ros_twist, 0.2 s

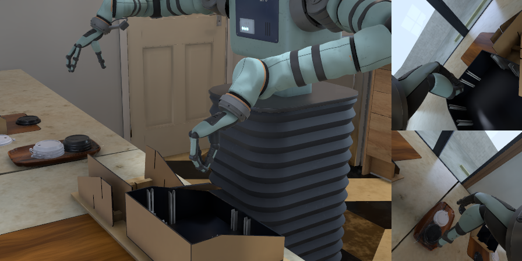R 442 -344 277, 0 0 -100, 100 0 0, 81, tips 13 -10 103, 18 89 104, 3 90 105. L 454 325 187, 11 6 -99, -99 5 -11, 0, tips 12 -35 103, 16 -41 105, 3 -41 103. Base. Camera 954 1116 556, -50 -81 -30, -85 52 0

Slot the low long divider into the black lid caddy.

right_twist: {linear: {x: 0.000, y: 0.000, z: 0.000}, angular: {x: 0.00, y: 0.00, z: 0.00}}
right_gripper: {position: 0.081}
right_thumb: {thumb_x: 0.000, thumb_y: 0.000, thumb_z: 0.000}
right_index: {index_x: 0.000, index_y: 0.000, index_z: 0.000}
right_middle: {middle_x: 0.000, middle_y: 0.000, middle_z: 0.000}
left_twist: {linear: {x: -0.002, y: -0.038, z: -0.015}, angular: {x: -0.11, y: 0.35, z: 0.35}}
left_gripper: {position: 0.018}
left_thumb: {thumb_x: -0.006, thumb_y: 0.079, thumb_z: 0.014}
left_index: {index_x: 0.002, index_y: -0.075, index_z: 0.010}
left_middle: {middle_x: -0.003, middle_y: -0.055, middle_z: 0.008}
cmd_vel: {linear: {x: 0.000, y: 0.000}, angular: {z: 0.00}}
